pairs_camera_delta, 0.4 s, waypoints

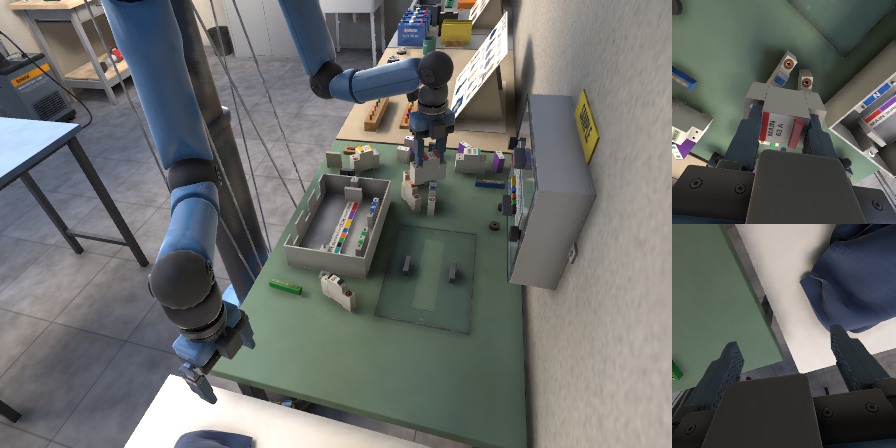R -178 235 669, 8 74 67, -45 63 -64, 94. L 235 -168 1025, 9 74 67, -98 20 -9, 44. Base. Camera 738, -8 -74 -67

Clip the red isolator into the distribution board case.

R: position x=+0 y=+0 z=+0 | L: position x=-159 y=+9 z=+10 rotation rx=+1.5 ry=+16.8 rz=+14.8 grip=-12 | base forward=+0 left=+0 turn_left=+0.0
